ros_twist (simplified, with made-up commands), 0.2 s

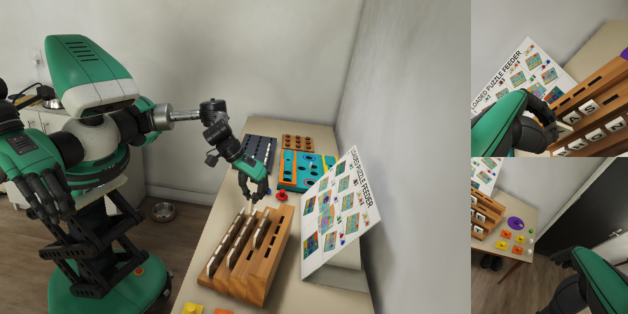R 438 -348 366, 0 0 -100, 100 0 0, 96, tips 15 -12 123, 21 106 124, 4 106 125, -13 107 122, -28 104 102. L 654 101 198, 4 11 -99, -97 -23 -7, 3, tips 15 -37 124, 24 -54 126, 6 -56 126, -10 -42 56, -22 -41 51. Base. Camera 972 -601 755, -42 77 -48, 86 51 7

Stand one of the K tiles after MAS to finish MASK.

right_twist: {linear: {x: 0.000, y: 0.000, z: 0.000}, angular: {x: 0.00, y: 0.00, z: 0.00}}
right_gripper: {position: 0.096}
right_thumb: {thumb_x: 0.000, thumb_y: 0.000, thumb_z: 0.000}
right_index: {index_x: 0.000, index_y: 0.000, index_z: 0.000}
right_middle: {middle_x: 0.000, middle_y: 0.000, middle_z: 0.000}
right_ring: {ring_x: 0.000, ring_y: 0.000, ring_z: 0.000}
right_little: {little_x: 0.000, little_y: 0.000, little_z: 0.000}
left_twist: {linear: {x: 0.119, y: -0.203, z: 0.016}, angular: {x: 0.03, y: -0.01, z: -0.04}}
left_gripper: {position: 0.000}
left_thumb: {thumb_x: 0.000, thumb_y: 0.000, thumb_z: 0.000}
left_index: {index_x: 0.000, index_y: 0.000, index_z: 0.000}
left_middle: {middle_x: 0.000, middle_y: 0.000, middle_z: 0.000}
left_ring: {ring_x: 0.000, ring_y: 0.000, ring_z: 0.000}
left_little: {little_x: 0.000, little_y: 0.000, little_z: 0.000}
cmd_vel: {linear: {x: 0.000, y: 0.000}, angular: {z: 0.00}}
